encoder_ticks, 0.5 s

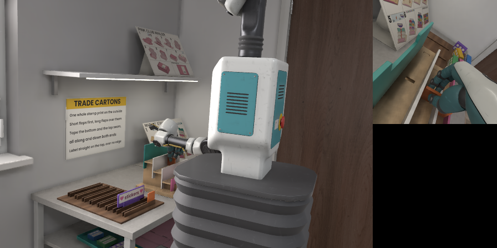R joints 30 28 58 -17 -76 87, 498 -600 142, 16 -11 -98, -7 -99 10, 1, tips 15 42 123, 24 59 125, 6 59 125, -11 43 56, -22 41 51. Torso joints 451. Base. Camera -242 906 575, 40 -90 -15, -91 -41 6
2387,2369,2706,1850,1185,3041,1,15,42,123,24,59,125,6,59,125,-11,43,56,-22,41,51,451,0,0,2048

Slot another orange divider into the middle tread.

2399,2370,2679,1864,1197,3037,0,18,62,115,22,50,122,5,47,120,-11,43,56,-22,41,51,451,0,0,2048
